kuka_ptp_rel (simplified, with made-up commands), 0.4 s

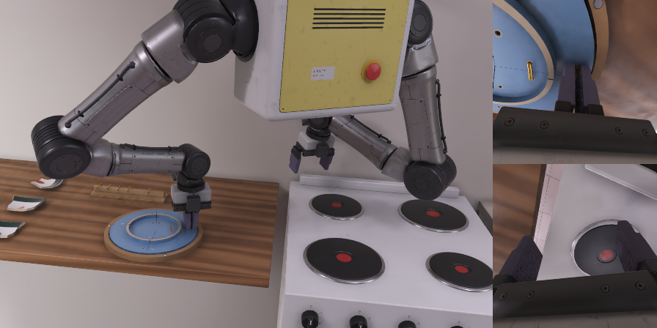R joints -15 19 -19 132 8 -99 27, 293 -194 114, 21 3 -98, 1 -100 -3, 94. L joints 21 49 -82 123 27 -78 70, 219 196 29, 0 0 -100, -14 -99 0, 5. Torso joints 670. Base. Camera -875 561 678, 84 -39 -38, -41 -91 5

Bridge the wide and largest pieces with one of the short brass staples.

L: PTP_REL {A1 0.21, A2 0.33, A3 0.19, A4 1.01, A5 0.29, A6 -0.74, A7 0.16}
L: GRIP(17.8)
